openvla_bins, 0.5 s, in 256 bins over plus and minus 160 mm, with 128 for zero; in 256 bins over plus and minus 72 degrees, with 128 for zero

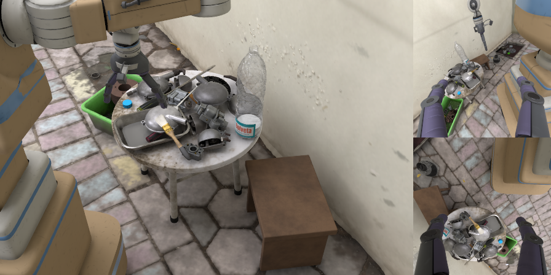R -181 -93 1242, 1 73 68, -99 -10 12, 126, tips 0 -74 146, 0 74 147. L -609 -272 1226, 88 43 20, -27 81 -53, 126, tips 0 75 146, 0 -74 147. Camera 1112, -1 -73 -68

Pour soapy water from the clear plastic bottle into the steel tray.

130 123 133 132 133 136 245 128 130 129 128 125 129 128 128 128 128 128 128 255 128 128 128 128 128 128
